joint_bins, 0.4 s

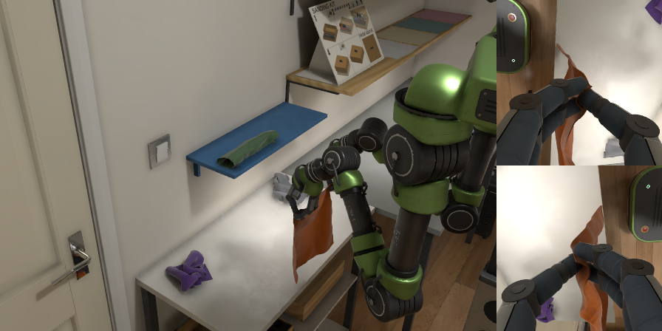R joints -27 -4 138 -22 -88 -160, 442 -96 283, 17 -1 -99, -98 3 -17, 0, tips 0 -4 146, 12 4 147, -12 7 147. L joints -28 -5 140 -25 -89 -157, 430 99 283, 17 1 -99, 98 8 17, 0, tips 0 7 146, 12 -1 147, -12 -3 148. Torso joints 715. Camera -189 1071 1093, 55 -67 -50, -76 -64 1

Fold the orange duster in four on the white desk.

128 128 128 128 128 128 0 128 128 128 128 128 128 128 128 128 128 127 128 128 128 128 0 128 128 128 128 128 128 128 128 128 128
